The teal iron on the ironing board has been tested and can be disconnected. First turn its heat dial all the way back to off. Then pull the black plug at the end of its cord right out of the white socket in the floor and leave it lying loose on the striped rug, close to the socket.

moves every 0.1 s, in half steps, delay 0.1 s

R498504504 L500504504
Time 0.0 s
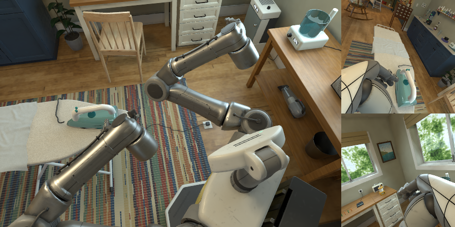C559 R547640433449556565567479571104t509490633i525612635m507613635r489613631e487669387 L453675351503557582595473515104t509510633i525388635m506387635r489387631e415648258

L502502504t501495501i500497499m500499500
R498504504 Lt504473505i501484493m500490499r500496499
R494504503 Lt511435500i503468481m499475495r498487496
Lt517406480i504464474m499462487r495468484
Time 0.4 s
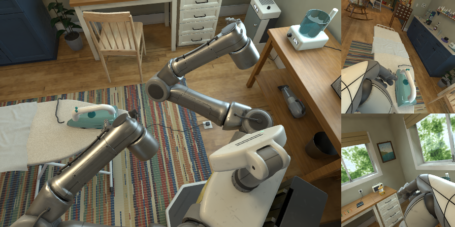C559 R547640433449556565567479571104t509490633i525612635m507613635r489613631e487670386 L453675351503557582595473515094t512485638i526372628m506377634r488382630e415648257

L498502504t517413466i503474478m498460478r494468482
Li501487487m499477485r494471479
Lm499489490r497490492
Lt502492491i501497496m500497497
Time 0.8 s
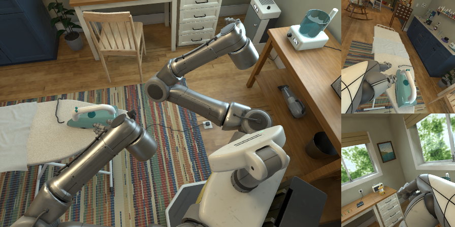C559 R547640433449556565567479571104t509490633i525612635m507613635r489613631e487669386 L453675351503557582595473515039t529400606i528350611m505339615r481346608e415648257

L502504504t500499497i502505504m500529518r501516512
Lt499507500i503514512m500590515r504566520
Lt498514501i502525517m501615472r507606488
Lt497516500i502520512m501585440r507593444
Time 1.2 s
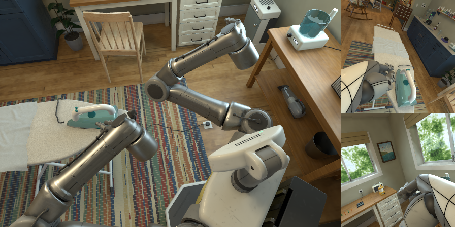C559 R547640433449556565567479571104t509490633i525612635m507613635r489613631e487669386 L453675351503557582595473515000t529403603i531365624m505425629r485413629e415648257

Lt498510501i501513506r504547435
Lt500503496i501504501
Lt500502499i500500499
Lt500501497i500499499r500499497
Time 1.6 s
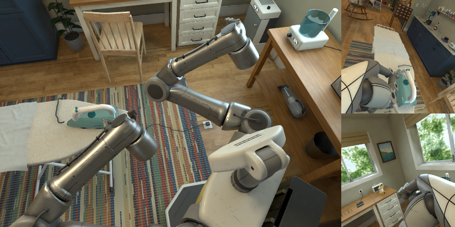C559 R547640433449556565567479571104t509490633i525612635m507613635r489613631e487669386 L453675351503557582595473515000t528413602i531383633m505457576r489460565e415648257

L495508506498502502500t500501499m500500497
L491518507497506508500t500501501r500500499
L483530510497510514500t500501501i500497498
L473540511496514520500m501500497
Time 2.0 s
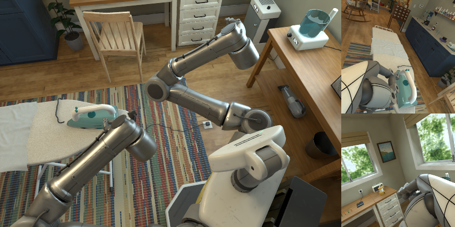C559 R547640433449556565567479571104t509490633i525612635m507613635r489613631e487669387 L452677351503558581596477513000t527415602i531385634m505457574r489459563e415649257

L464550512495518524500
L460556512495520528500
L458560514495520530500m500500497
L458560516493520531500
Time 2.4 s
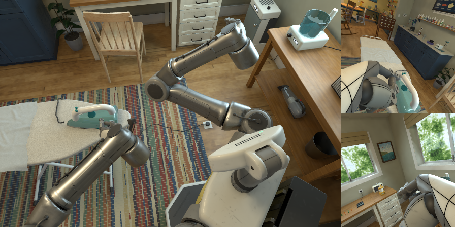C559 R547640433449556565567479571104t509490633i525612635m507613635r489613631e487669387 L444689353503562578600497499000t527415603i530386634m506457573r489459563e413656250

L454560515493522531500
L452560513493522529500i501496498
L450558513495522530500m500500497
L450558515495520530500
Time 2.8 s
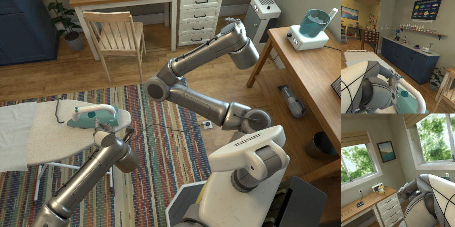C559 R547640433449556565567479571104t509490633i525612635m507613635r489613631e487669387 L434701356501567574597518482000t527415603i530386634m505457572r489459563e412662243

L450558515495520530500
L448558514495522530500e502516466
L448554514495522530500e503512472
L452550515495520528500e503524476
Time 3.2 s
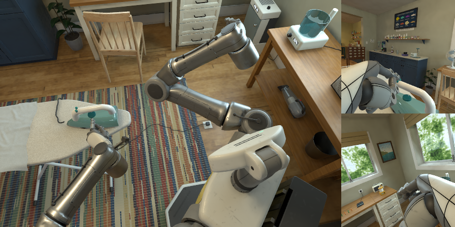C559 R547640433449556565567479571104t509490633i525612635m507613635r489613631e487669387 L424712358498570572587537467000t527415603i530386634m505456570r489459563e412667238

L454548517495518526500e503590458
L452548519495518528500e512648447
L446554516495520530500e524656448
L448556518495520532500e528628465
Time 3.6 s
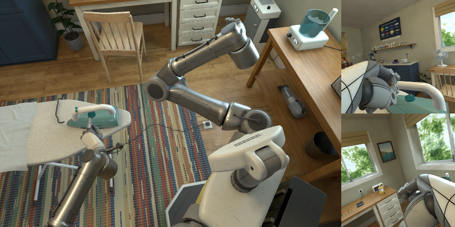C559 R547640433449556565567479571104t509490633i525612635m507613635r489613631e487669387 L414722361494573568572551453000t527415603i531386634m505456570r489459563e414690232

L453556521497520530500e524592479
L459552524497520528500e519564490
L465548524497518526500e514546498
L476538521498514520500e508526499
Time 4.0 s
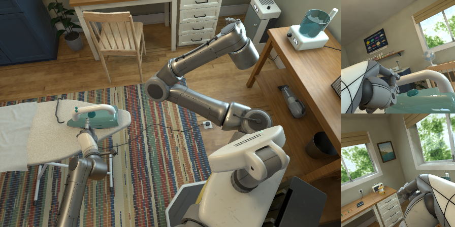C559 R547640433449556565567479571104t509490633i525612635m507613635r489613631e487669387 L405732365488573567553562442000t527415603i530386634m505456570r489459563e418704232

L484526514499508512500e506516499
L493514509499504506500
hold
hold
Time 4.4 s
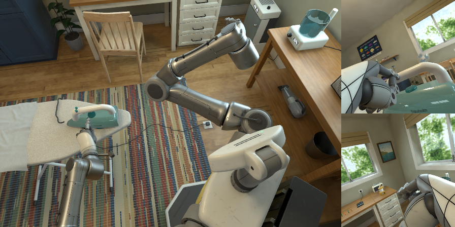C559 R547640433449556565567479571104t509490633i525612635m507613635r489613631e487669387 L403736367487573567547564439000t527415603i530386634m505456570r489459563e418706233

hold
hold
L500504504
L497506506
L497506508
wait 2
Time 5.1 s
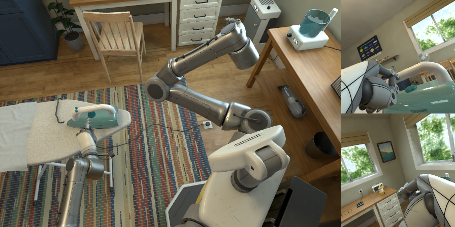C559 R547640433449556565567479571104t509490633i525612635m507613635r489613631e487669387 L403736367487573567547564439000t527415603i530386634m505456570r489459563e418707233

hold
L491520513
L481536526e509530513
L476546538e514544524
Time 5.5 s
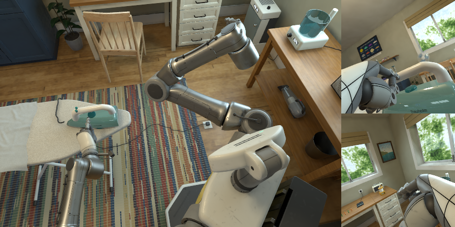C559 R547640433449556565567479571104t509490633i525612635m507613635r489613631e487669387 L402738369487573567547564439000t527415603i530386634m505456570r489459563e419709236

L475546542e517550528
L479536542e515542530
L486524539e513534526
L493518529e512526517
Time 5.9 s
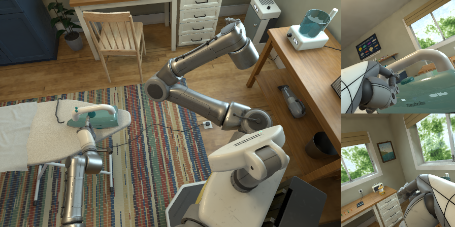C559 R547640433449556565567479571104t509490633i525612635m507613635r489613631e487669387 L398746377487573567547564439000t527415603i530386634m505456570r489459563e421717244

L496522518e513526505
L501522508e513526495
L502520500i500496498e513526487
L506516497i500498498e514524483
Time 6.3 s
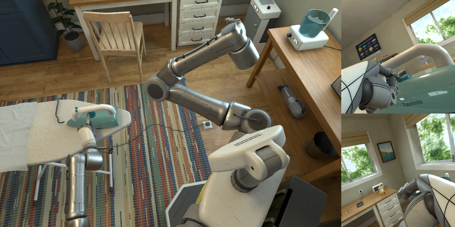C559 R547640433449556565567479571104t509490633i525612635m507613635r489613631e487669387 L397748379486573567547565440000t527415603i531382633m505456570r489459563e424722246

R497504506 L511514495i500499498e512522481
L512512497i500499498e512522481
L514508500i501501498e514522483
L516504502498500498500i501502498e515522488
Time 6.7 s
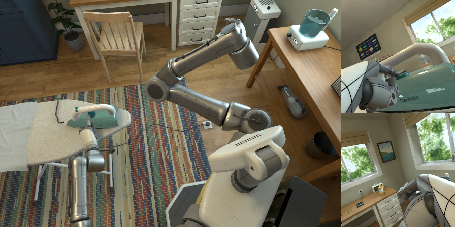C559 R547640433449556565567479571104t509490633i525612635m507613635r489613631e487669387 L400750378486573567547565440000t527415603i531377629m505456570r489459563e426726244

L516504504i500503499
L513504509i499507501
L513506513i499505502e514522500
L510506515e518526504
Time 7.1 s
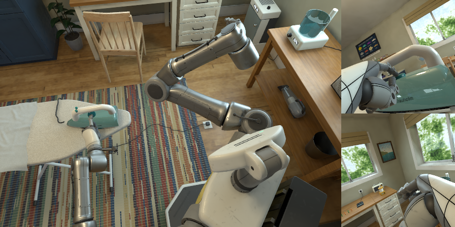C559 R547640433449556565567479571104t509490633i525612635m507613635r489613631e487669387 L403749379487573567547564439000t527415603i531380628m505456570r489459563e428729245

L506506517i500504502e516522504
L502500516i500505503e506510503
L501496512e500502498
L499488506i500504503
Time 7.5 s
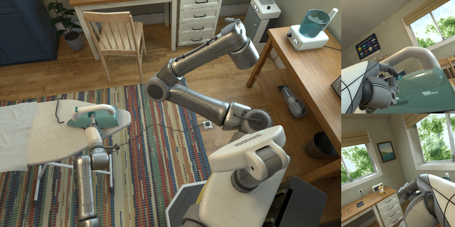C559 R547640433449556565567479571104t509490633i525612635m507613635r489613631e487669386 L404749381487573567547564440000t527415603i531381629m505456570r489459563e430732247

L500482500i500501501
L502484482i500500501
L506486462i500498500
L502484448
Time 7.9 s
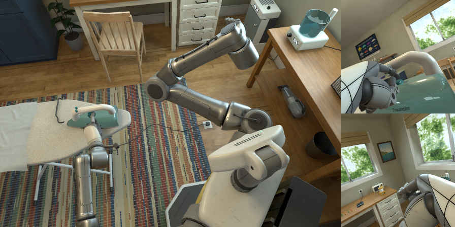C559 R547640433449556565567479571104t509490633i525612635m507613635r489613631e487669386 L405745379487573567547564439000t527415603i531383631m505456570r489459563e429731243

L498478445
L491472449
L490474459
L492486477
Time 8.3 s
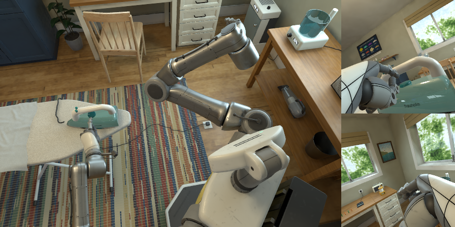C559 R547640433449556565567479571104t509490633i525612635m507613635r489613631e487669387 L404740367487573567547564440000t527415603i531381631m505456570r489459563e427726232

hold
hold
hold
hold
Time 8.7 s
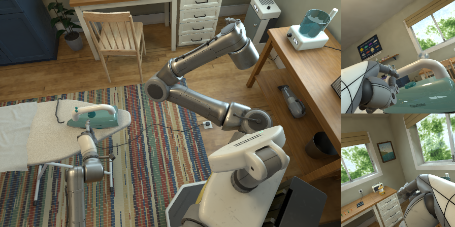C559 R547640433449556565567479571104t509490633i525612635m507613635r489613631e487669387 L404738365487573567547564439000t527415603i531381631m505456570r489459563e427725231

hold
L498504502
L498504500
hold
hold
